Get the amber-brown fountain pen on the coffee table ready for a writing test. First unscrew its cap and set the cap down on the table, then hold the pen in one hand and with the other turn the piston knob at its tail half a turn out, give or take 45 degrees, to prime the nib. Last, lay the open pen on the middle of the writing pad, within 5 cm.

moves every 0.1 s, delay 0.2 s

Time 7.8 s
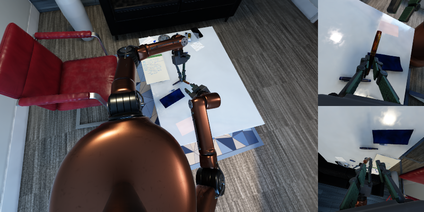C568 R553696361484571568424536445034e560669229 L547717390525576440408500462013e462651379

R500502505
L501501500
R501501501
hold
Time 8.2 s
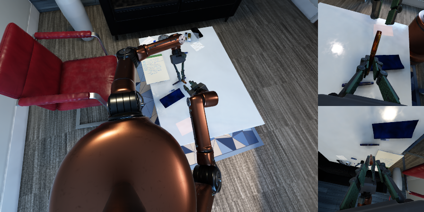C568 R552696364484569570422535448034e558669231 L545716390526572436405508471013e462652378

hold
R500504502500500500495
R499506505
R498510509
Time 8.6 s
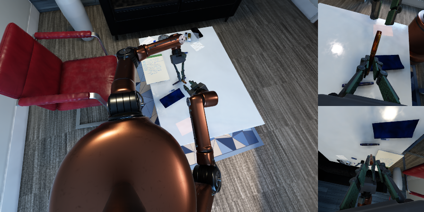C568 R552696364484569570422535448034e558669231 L545716389526573436405508471013e462652378

R497513512
R497515514
R497514514501500500500
R499512511
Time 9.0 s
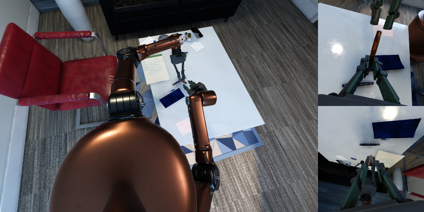C568 R551699368484569570422535448029e555668234 L545716389526573436405508470013e462652378

R499509508
R500506505
hold
hold
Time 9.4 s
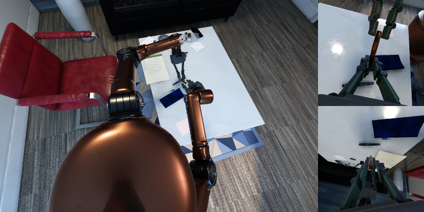C568 R550703371484569571422535448029e553667237 L545716389526573436405508470013e462652378

hold
R501502500500500500471
hold
hold
hold
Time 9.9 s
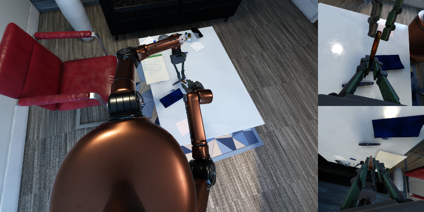C568 R550703371484569571422535448025e553667237 L545716389526573436405508470013e462652378

hold
hold
hold
hold
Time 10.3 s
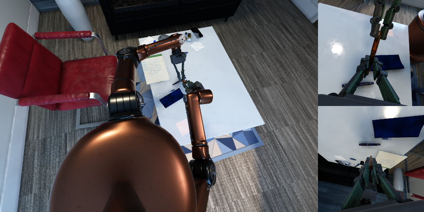C568 R550703371484569571422536448014e553667237 L545716389526573436405508471013e462652378

R501501501501495495500
R501501501503486486500
R500501501505475474500e519487497
R500502501508465464500
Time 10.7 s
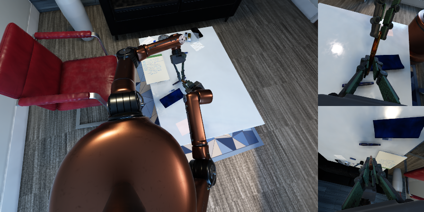C568 R550703372484569571429542444014e554666236 L545716389526573436405508471013e462652378

R500502500509459458500
R501502500509457457500
R500501500509456456500e525471500
R500501501509456456500 L501501501
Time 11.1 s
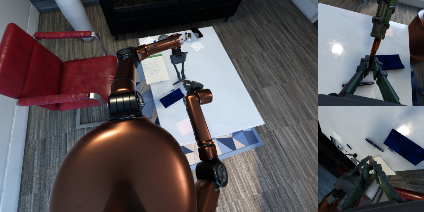C568 R550703372485569571490571430014e563659236 L545716389526573436405508471013e461652378

R500501501510456455500
R500502501510456456500e517465504
R501502500510457456500
R501502500509457456500
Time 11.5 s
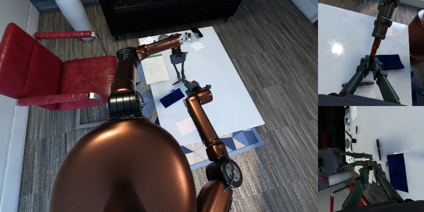C568 R550703372484568571566561456014e570647237 L545716390526573437405508471013e461652378

R501502500509457455500e509461509
R501502501509456455500
R501502501509457455500
R501502501509457455500
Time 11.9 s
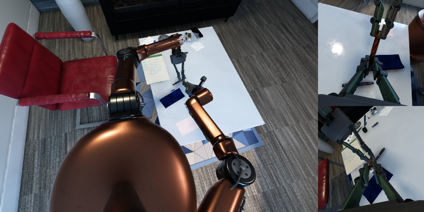C568 R550703371484568571599512510014e574633240 L545716389526573437405508471013e462652378

R501503501509457455500e495461514
R502502501509457455500
R501502501509457455500
R501502501509457455500
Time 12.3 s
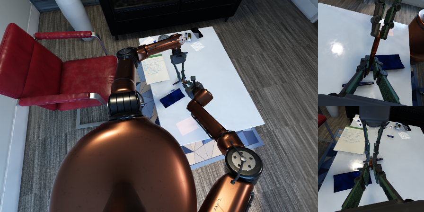C568 R550703371484568571568456558014e572619246 L546716389526573437405509471013e462652378

R501502501509457456500
R501502501510457456500
R501502501510457456500
R501502501510457456500 L501502501499500500500
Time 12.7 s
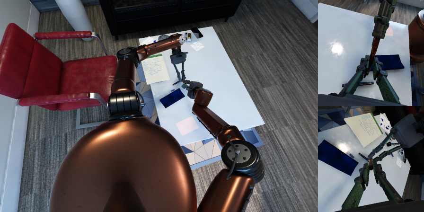C568 R550703371484569571494428569014e569614249 L546716390526573436405508471013e462652378

R501502501510457456500
R501502501510457456500
R501502500510457457500
R501501500510457457500
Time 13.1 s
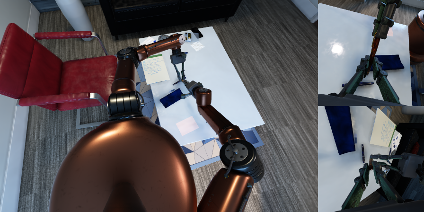C568 R550703371485569571423447536014e569615249 L545716390526572436405508471013e462652378

R501501501510457456500
R501501501510456456500
R501502501510456456500
R501502501510456456500
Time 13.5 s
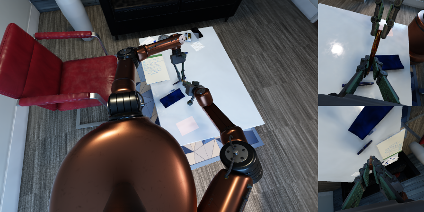C568 R550703371485569571402499480014e570618248 L545716390526572436405508471013e462652378

R500502501510460460500
R501501501508466466500
R501500500506476476500
R502498498503487488500
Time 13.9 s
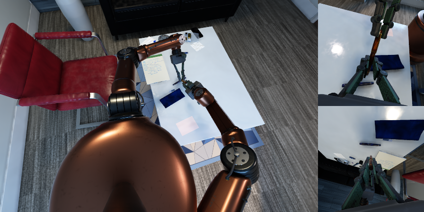C568 R550703371485569571437549439014e571622246 L545716390526572436405508471013e462652378

R501498497
hold
R501501500
hold
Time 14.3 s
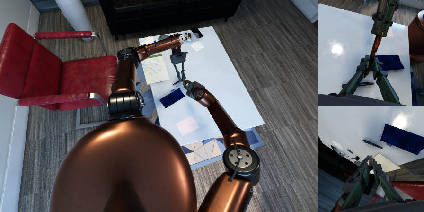C568 R550702370484568571450557434014e572621245 L546716390526572436405508471013e462652378

hold
R501500499
R502497497
R503492492
R505486485499499500500
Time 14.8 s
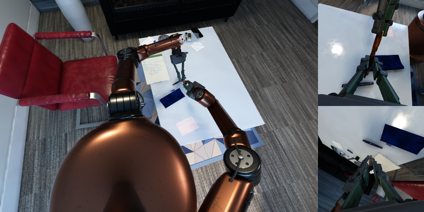C568 R550702369484569571450557434014e573620244 L546716390526572436405508471013e462652378

R510481474498499500500
R516480464495500499500 L501502500500498502500
R524494457489500498500 L501502500497491509500
R532511456483500497500e500450496 L501501500493481517500
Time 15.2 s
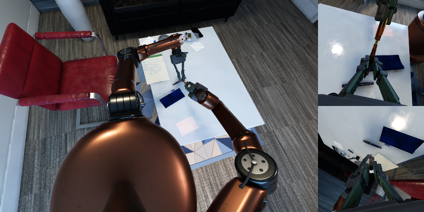C568 R553695360485570570451556433014e579609239 L546716390526572436405508470013e462652378

R536526458479500496500 L501502501489470526500
R538532461478500496500 L501502501487463533500
R537534463478500495500 L501502501485459536500
R537534463477500495500 L501502501485458537500
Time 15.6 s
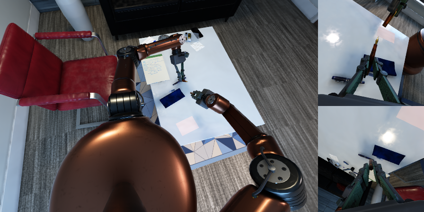C568 R565701344488585551453541422014e580599238 L546716389526572436423476441013e462650379

R536534463477500495500 L501502501484457537500
R536535463478500495500 L501502501484458538500e491478506
R535539464479500494500e490518513 L501501501484458538500
R534543466480500494500e493531508 L501502500485458538500
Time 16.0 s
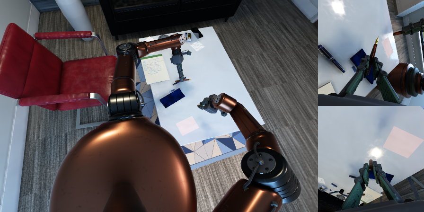C568 R578713330493597525455519413014e577602242 L546716390526572436484438423013e462645381

R528547473483500495500e493544505 L501501501485457538500
R522548480487500497500e490549504 L501502501485457538500
R513543490492500498500e489542502 L501502501485457537500
R507535498e491528501 L501502501485458537500
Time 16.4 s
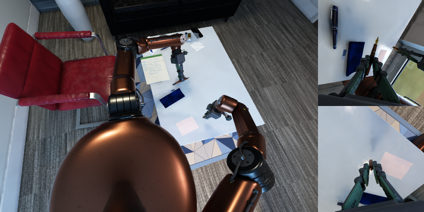C568 R589729318498600503455502410014e574622244 L545716390526573436555435448013e463639383

R503523503e496512500 L501501501484457537500
R502515504e499501499 L501501501485458537500
R503508503e503492499 L501502502487463532500
Re504488500 L501502501490471526500
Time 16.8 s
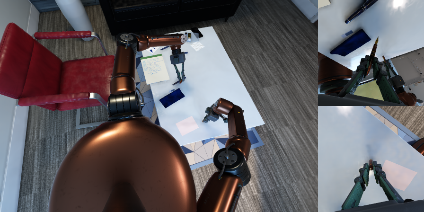C568 R590738317500600500455500410014e569634244 L545715389526572436594467501013e464633385

L501502501493482515500
R502504503500500500500 L501502502497492507500
hold
hold
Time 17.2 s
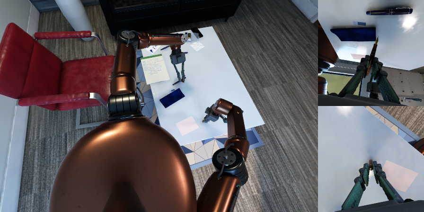C568 R590739317500600500455500410014e569635244 L545716389526572436595492530013e465631385

hold
R502504502500500500532
hold
hold
hold
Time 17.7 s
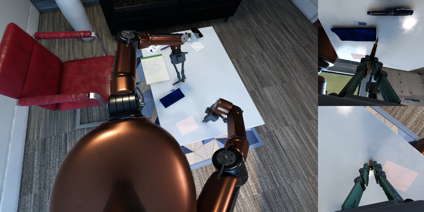C568 R590739317500600500456500410018e569635244 L545716390526572436595492530013e465631385

R502502503
hold
hold
hold
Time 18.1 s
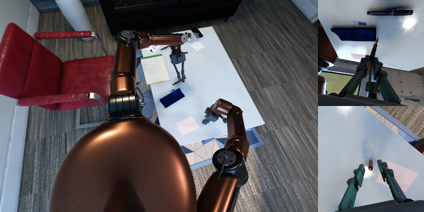C568 R590739317500600500455500410046e569635244 L545716390526572436595492530013e465631385

R502501502
R502497502
R502487502e514473496
R502475502
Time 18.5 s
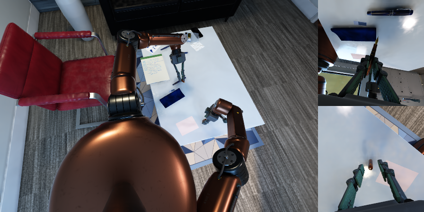C568 R590738317500600500456500410046e570634244 L545716390526572436595492530013e465631385

R499464507502500501500
R493456514505500502500
R483458526510500503500 L501502501
R474465537515500504500
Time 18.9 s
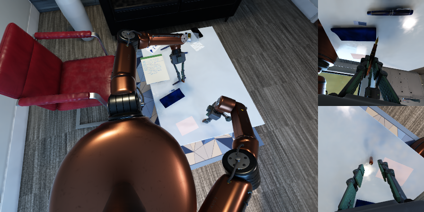C568 R589725319500600503455502411046e575622241 L545716390526572436595492530013e466631385

R468474545519500505500
R466479549521500506500
R465483551521500506500
R464486551522500506500
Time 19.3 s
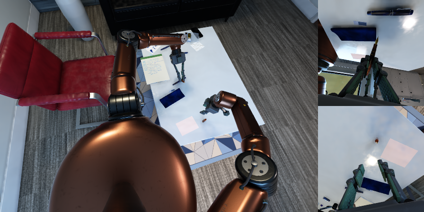C568 R577713334495597524455520413046e579614240 L545716389526572436595492530013e465631385

R464487552522500506500
R464488551522500506500
R465488551522500505500
R466488550522500505500
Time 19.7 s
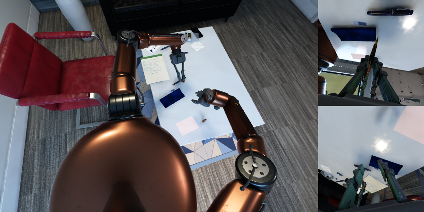C568 R563707353488586550453539421046e577619240 L545716390526572436595492530013e465631385

R471490543519500504500
R479493533514500504500
R489497521509501502500
R496500510
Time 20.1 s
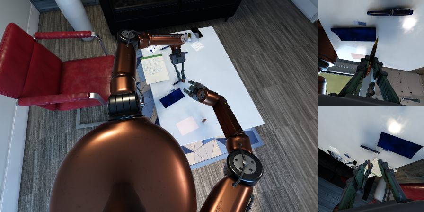C568 R552703368484571568450554432046e573628242 L545716389526572436595492530013e465631385

hold
hold
hold
hold
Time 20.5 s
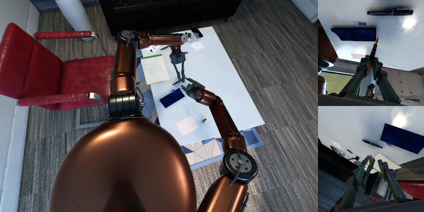C568 R550702370484568571449556434046e572630242 L545716389526572436595492530013e465631385

R501503503501499500479
R501505505
R500508508
R500511511
R499512512
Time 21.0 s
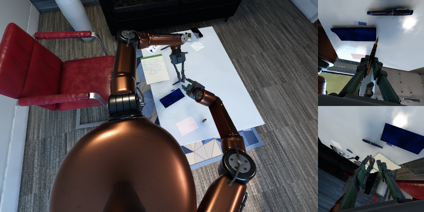C568 R550703372483568572450557434030e571633243 L545716389526572436595492530013e465631385

R500512512501501500500
R500509510
R500507508
hold
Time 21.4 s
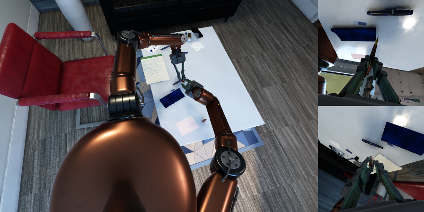C568 R549707375483567572449557435025e566638245 L545716389526572436595492530013e465631385

hold
hold
R502502502500500500475
hold
hold
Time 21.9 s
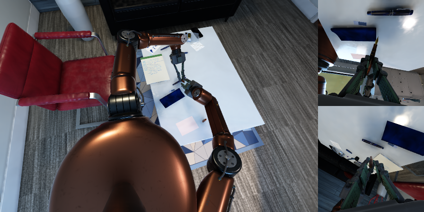C568 R549708376484567572449557435025e565639246 L545716389526572436595492530013e465631385

hold
hold
hold
hold
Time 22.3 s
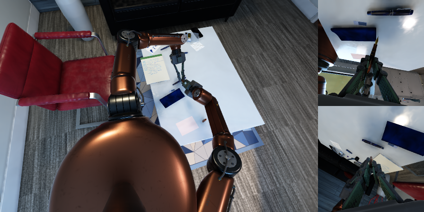C568 R549708376484567572449557435011e565639246 L545716389526572436595492530013e465631385

hold
R501501502499501502500
R501501502498508509500
R501501502495517519500
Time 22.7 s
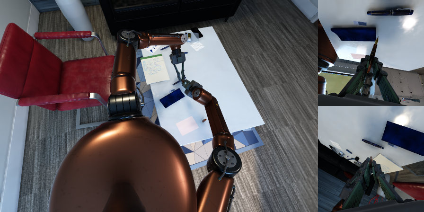C568 R549708376484567572449557435010e565639246 L545716389526572436595492530013e465631385

R501502502493528530500
R501502502491535538500e503479505
R501502502491538542500
R502501502490539543500
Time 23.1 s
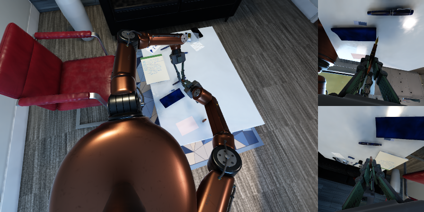C568 R549708376484567572416529454010e565637246 L545716390526572436595492530013e466631385

R501502502490539543500
R501502502490540543500
R501502501490540543500
R501501501490539543500
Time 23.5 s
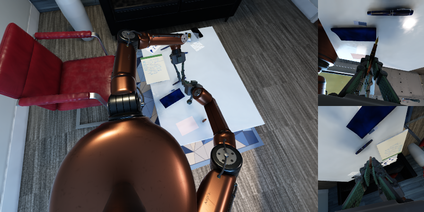C568 R549708376484567572404474503010e565634247 L545716390526572436595492530013e466631385

R501501501490539543500
R501502502490539543500
R501502501490539543500
R501502501490539543500
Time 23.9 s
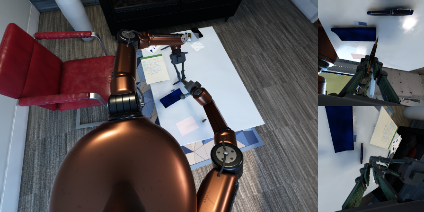C568 R549708376483567572445433550010e565631248 L545716390526572436595492530013e466631385

R501502501490540543500
R501501501490539541500
R501502501491534536500
R501502501493527529500
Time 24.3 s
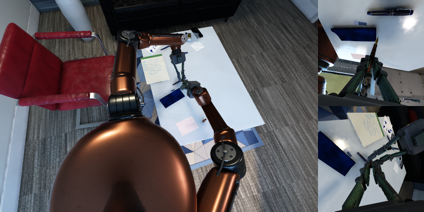C568 R549708376483567572518430569010e565627249 L545716389526572436595492529013e466631385

R501502501496516518500
hold
hold
hold
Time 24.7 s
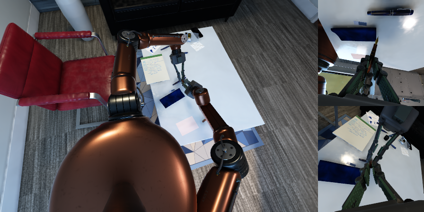C568 R549708376484567572552444564010e565626250 L545716389526572436595492530013e466631385

R501502501499500500524
hold
hold
hold
hold
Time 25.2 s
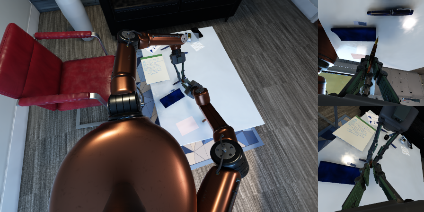C568 R549708376484568572552444565019e565625250 L545716390526572436595492530013e466631385

hold
R502500500
R503497496
R504491490 L499502503501500501500
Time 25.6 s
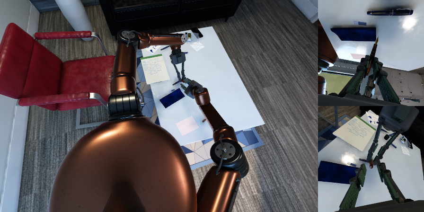C568 R549708376484568572552444565034e565625250 L545716389526572436595492530013e466631385

R504485484 L495503506502500501500
R506481479 L488505513505500502500
R506479477 L478507522509500504500
R506482480 L469509532513500506500
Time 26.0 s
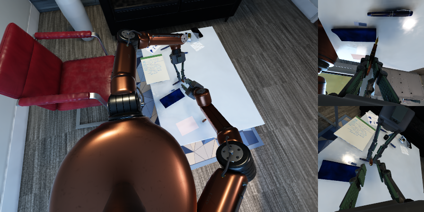C568 R550704371484568572552444564034e572617246 L544716391526574437595492529013e465630385

R504486485500499501500 L462510539516500507500
R503492491 L457511543518500507500
L455511545519500508500
L454511545519500508500
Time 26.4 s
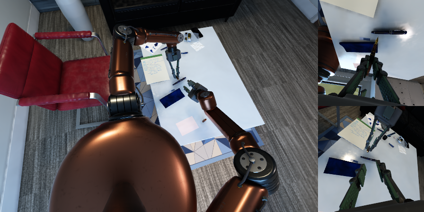C568 R552697364484568572552444565034e578610241 L532719402520585451596494528013e460620386

L455512546519500508500
L455515545519500508500e496460497
L456518544519500508500
L458525541518500507500
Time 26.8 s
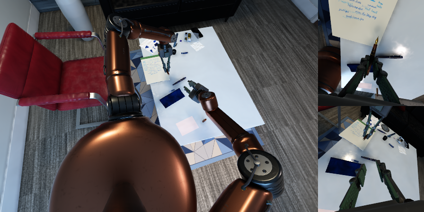C568 R552696363483568572552444565034e578610240 L514723419511596473596497527013e457610385

L463535536516500506500
L472543528512500505500
L484546517507500503500
L494540509504500502500
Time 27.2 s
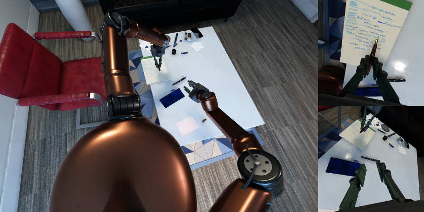C568 R552696363483568572552444565034e578610241 L498732433502600494596499526013e455613385

L498531503
L500520501
L501512500
L501507500
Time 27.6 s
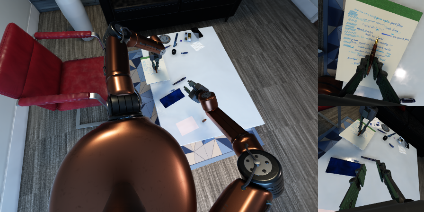C568 R552696363483568572552444565034e578610241 L495745436500600499597501526013e454624384

hold
hold
hold
L501502501500500500527
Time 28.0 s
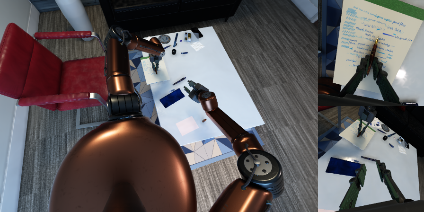C568 R552696363483568572552444565034e578610241 L495747436500600499597500526013e454625384

hold
hold
hold
hold
hold
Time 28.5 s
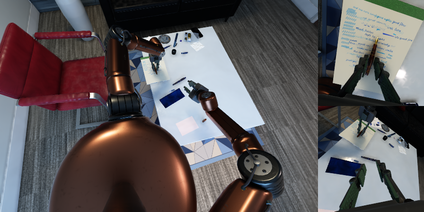C568 R552696363483568572552444565034e578610241 L495747436500600499597500526028e454625384

hold
hold
L501498501
L501492501
L501480501
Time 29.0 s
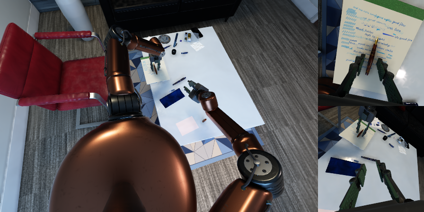C568 R552696363483568572552444565034e578610241 L495747436500600499597500526040e454625384

L500467501
L501458501
L502455501499500500500
L503462501
